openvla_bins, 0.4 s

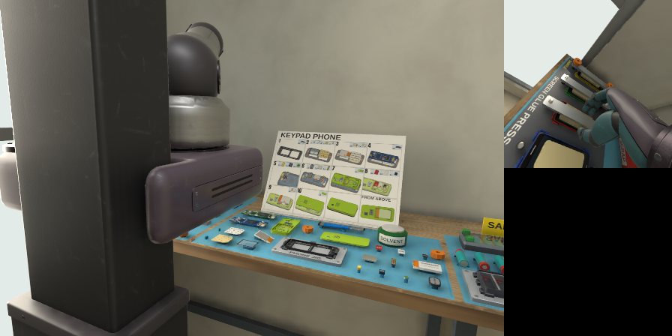R -444 60 1081, -2 99 17, -88 -10 47, 32, tips 15 23 125, 24 70 126, 6 70 126, -10 41 60, -22 40 55. Base. Camera 1130, 2 -99 -17

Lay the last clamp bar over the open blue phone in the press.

189 130 101 126 233 146 84 128 128 128 128 128 128 128 128 128 128 128 131 129 126 131 128 128 128
